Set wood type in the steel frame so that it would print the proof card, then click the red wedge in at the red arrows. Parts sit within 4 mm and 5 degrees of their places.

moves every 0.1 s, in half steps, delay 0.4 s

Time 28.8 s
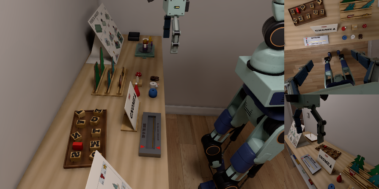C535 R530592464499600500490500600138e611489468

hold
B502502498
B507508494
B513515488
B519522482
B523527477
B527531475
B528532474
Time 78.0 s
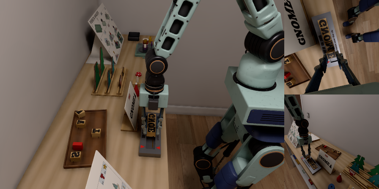C535 R514657416500600501600501493033e553508418

R500520500
R498520502
R498518504
R498516506
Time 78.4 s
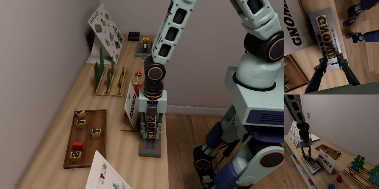C535 R514662416500600500600500494033e548511419

R500514506
R500512506
hold
hold
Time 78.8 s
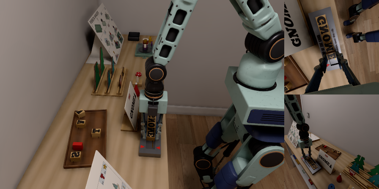C535 R514663417499600500600501494033e547512420

R500512504502502498517
hold
hold
hold
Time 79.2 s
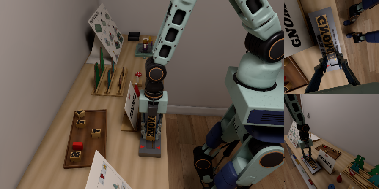C535 R514664417499600499600501494033e547512420

hold
R498498500
R500488500
R500472500
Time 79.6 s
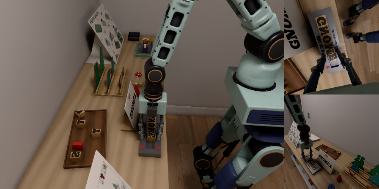C535 R514665417500600500600500493050e546513420

R490450498500498500500
R474430497500494500500
R442434494500488500500
R404462490500482500500e482514509
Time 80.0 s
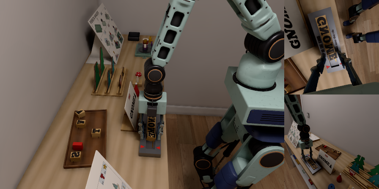C535 R514663417500600500600500493050e549511420

R378486491500478498500e450540508
R370492493500476498500e442550506
R370490503500474502500e440554512
R375492519500470502500
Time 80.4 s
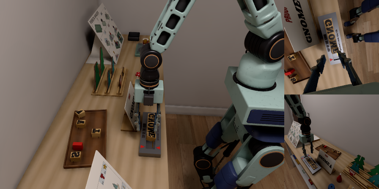C535 R505650416499600500600501499050e552508421

R380498541498466502500
R390502562498464502500
R401504580498462502500
R410506596500462502500
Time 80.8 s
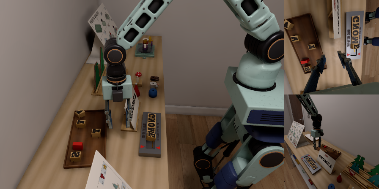C535 R477648416501600500598499519050e539520424

R418510601500462504500
R424508601500462504500
R435514587498468502500
R452526560500478502500
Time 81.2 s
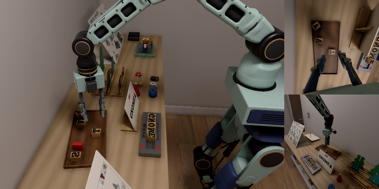C535 R454648431502600500589499545050e528535435

R471536535500486502500
R486536513
R496528502
R498512500
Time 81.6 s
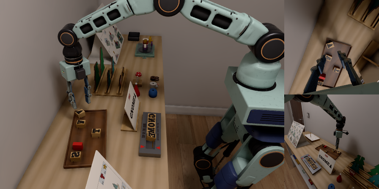C535 R440651451501600499575499566050e521553446

R500504500
hold
hold
hold
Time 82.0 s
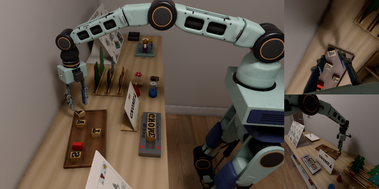C535 R437658454501600500572500569050e520559447

R502514498
R502530498
R502538498
R500534500500502502460
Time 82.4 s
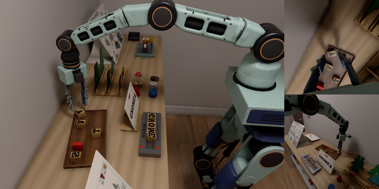C535 R437658454500600500572500569050e520558447

R500520500500502502460
R500508500500500500460
R500498500500500500462
hold
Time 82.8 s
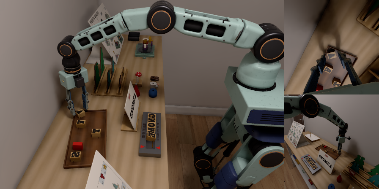C535 R438664454500600500572500569050e519561447

hold
R500498500
R500482500
R500462498500498500500
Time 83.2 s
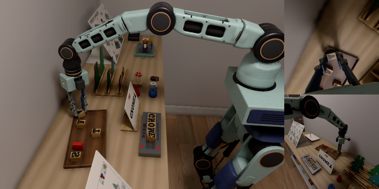C535 R438665454500600500573500569033e519562447

R504432496500496500500
R512414488500488500500
R537432463500466498500
R562464438500442498500
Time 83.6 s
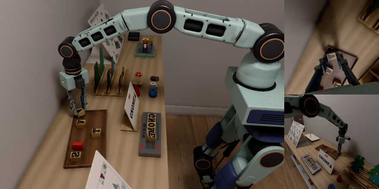C535 R438663454500600500573500569033e519561447

R573484425502430498500
R575488425500430498500
R575492427500430498500
R573492429500430498500e534448495
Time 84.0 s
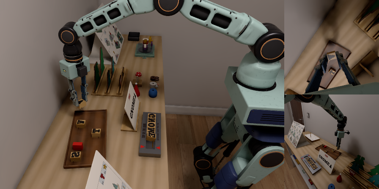C535 R445648446499600500553501585033e525541444

R575492429500430498500
R575494435500428498500
R576498443498430498500
R580500451498430498500
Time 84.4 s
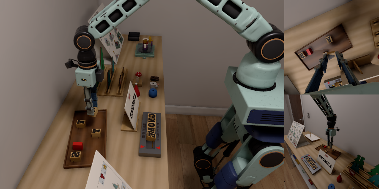C535 R461646430499600501503499600033e533526441

R583502461500430498500
R585504471500430498500
R587510481500430498500
R588512489500430498500
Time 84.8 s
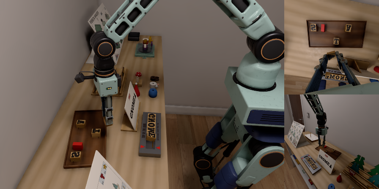C535 R475645418499600500457500590033e539519440

R590512490500430498500
R588514495500432498500
R572526495500444498500
R548534496500462498500
